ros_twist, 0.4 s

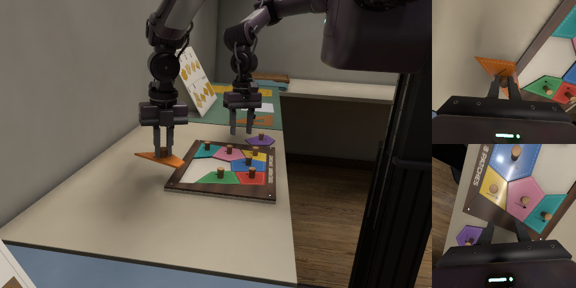R 335 -149 70, -3 7 -100, 87 49 0, 44. L 505 116 79, 0 0 -100, -89 -46 0, 17. Base. Camera 266 876 384, 13 -93 -33, -99 -16 5

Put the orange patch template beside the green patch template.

right_twist: {linear: {x: -0.107, y: -0.215, z: -0.009}, angular: {x: -0.10, y: -0.05, z: -0.20}}
right_gripper: {position: 0.044}
left_twist: {linear: {x: -0.105, y: -0.057, z: 0.002}, angular: {x: -0.01, y: 0.01, z: -1.63}}
left_gripper: {position: 0.000}
cmd_vel: {linear: {x: 0.000, y: 0.000}, angular: {z: 0.000}}
